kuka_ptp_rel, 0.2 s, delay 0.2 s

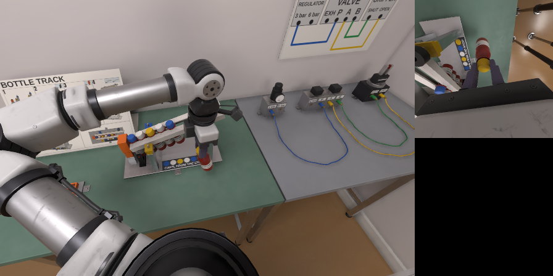R joints -54 104 79 131 72 93 6, 576 -68 196, -1 7 -100, -99 -11 1, 26. Torso joints 687. Base. Camera 246 -16 626, 64 -14 -75, -21 -98 0

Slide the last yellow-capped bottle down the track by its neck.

PTP_REL {A1 7.91, A2 0.87, A3 0.85, A4 -8.63, A5 -0.39, A6 0.61, A7 2.87}
GRIP(16.6)
